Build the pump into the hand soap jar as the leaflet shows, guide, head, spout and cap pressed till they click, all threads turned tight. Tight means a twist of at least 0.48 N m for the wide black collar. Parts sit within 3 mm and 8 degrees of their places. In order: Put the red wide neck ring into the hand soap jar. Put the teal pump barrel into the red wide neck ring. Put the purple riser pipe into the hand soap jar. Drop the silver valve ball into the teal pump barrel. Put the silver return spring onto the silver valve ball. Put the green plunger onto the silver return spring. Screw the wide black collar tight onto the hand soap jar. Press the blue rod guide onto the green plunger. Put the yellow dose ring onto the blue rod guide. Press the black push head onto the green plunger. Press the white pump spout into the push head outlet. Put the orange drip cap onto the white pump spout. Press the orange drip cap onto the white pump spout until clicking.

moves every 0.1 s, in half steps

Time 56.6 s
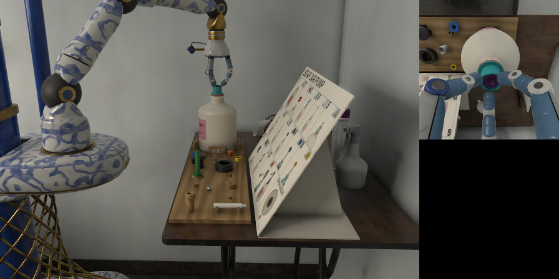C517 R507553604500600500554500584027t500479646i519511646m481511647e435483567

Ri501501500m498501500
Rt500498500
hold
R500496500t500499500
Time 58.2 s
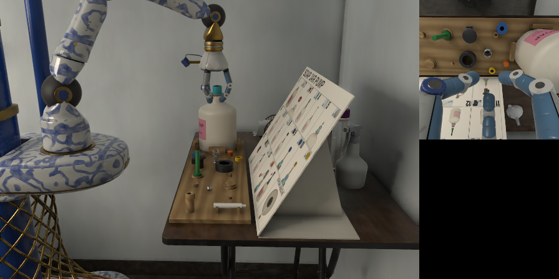C517 R504562563500600501554499584032t500476646i520512646m479512647e428474550

R491556406
R491558408
R491560408
R492560410
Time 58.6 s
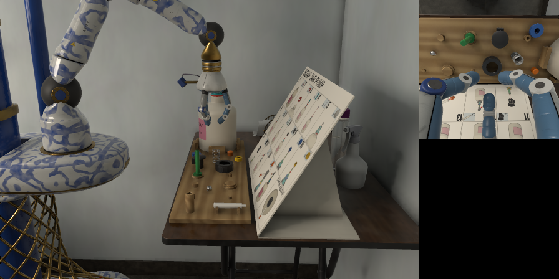C517 R502573545500600501554499584032t500476646i520512646m479512647e430475545

R492562412498500498500
R492564412e531516481
R492564412e537520480
R492566414
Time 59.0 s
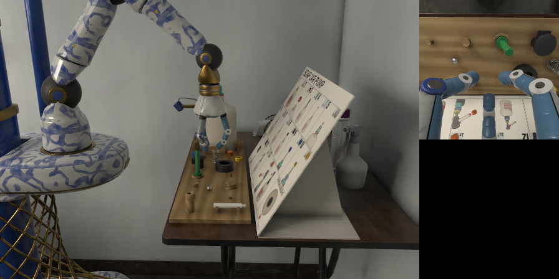C517 R500589523500600500554500584032t500476646i520512646m479512647e437478540

R491566418
R493564426
R495550446
R497532468
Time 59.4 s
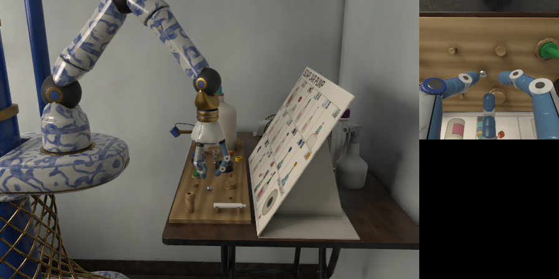C517 R499603508500600501554500584032t500476646i520512646m479512647e445484532

R499514486
R499504496
hold
hold
hold
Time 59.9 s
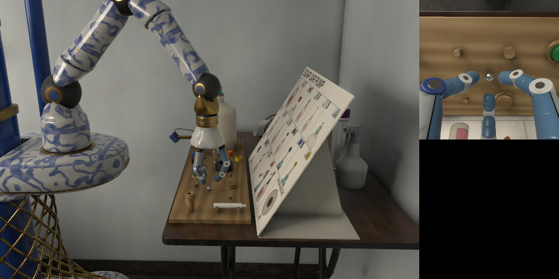C517 R499604506500600500554500584032t500476646i520512646m479512647e446485531

hold
R502512500t500501500i498499499m503499499
R504524499t500504499i495497498m506497498
R504530499t500501500i498499500m502499500
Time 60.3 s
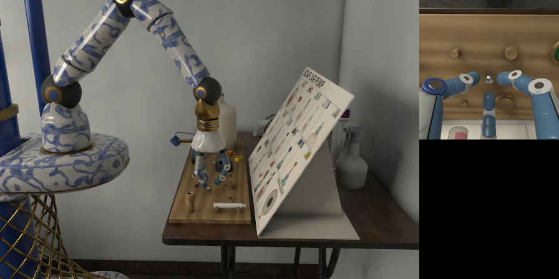C517 R499608506500600500554500584026t500478646i518510645m483510645e448486531

R500528500i501501501m498501501
R498520500
R498512500
R500506500
